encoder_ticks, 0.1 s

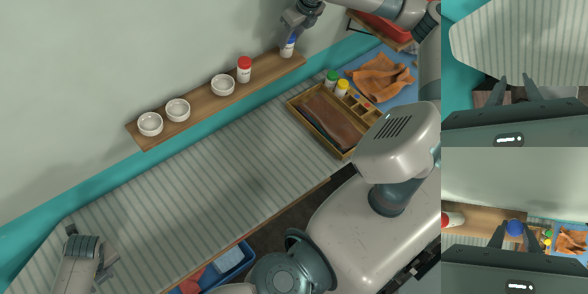R joints 94 55 -81 100 83 -91 45, 667 -364 334, 26 0 -97, -3 -100 0, 41. L joints 99 86 -118 124 -105 70 -133, 428 491 132, 11 1 -99, 11 -99 0, 45. Torso joints 760. Base. Camera -56 485 1312, 44 -36 -82, -61 -79 2
3114,2678,1124,3180,2998,1018,2563,41,3180,3031,700,3459,852,2839,531,45,760,0,0,2048

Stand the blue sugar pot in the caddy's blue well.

3119,2678,1126,3183,3002,1012,2564,37,3180,3032,700,3459,852,2839,531,45,760,0,0,2048
